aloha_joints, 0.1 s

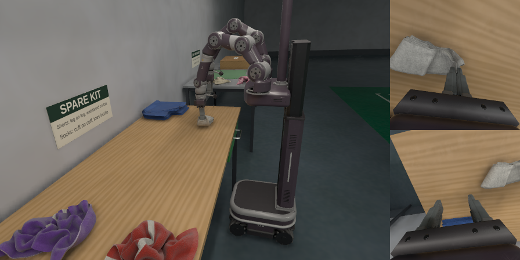R joints -2 18 30 100 0 31 -1, 426 -175 973, 1 0 -100, -5 100 0, 61. L joints -15 32 36 92 -7 24 29, 407 111 871, -6 7 -100, -12 99 7, 4. Torso joints 752. Base. Camera -15 1561 1401, 29 -88 -38, -95 -29 -5
[-0.255, 0.562, 0.628, 1.606, -0.131, 0.417, 0.499, 0.04, -0.036, 0.313, 0.519, 1.751, 0.002, 0.546, -0.018, 0.65, 0.752, 0.000, 0.000, 0.000]

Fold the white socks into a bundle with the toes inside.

[-0.304, 0.566, 0.612, 1.588, -0.162, 0.464, 0.557, 0.03, 0.002, 0.304, 0.519, 1.758, 0.002, 0.549, -0.056, 0.65, 0.752, 0.000, 0.000, 0.000]
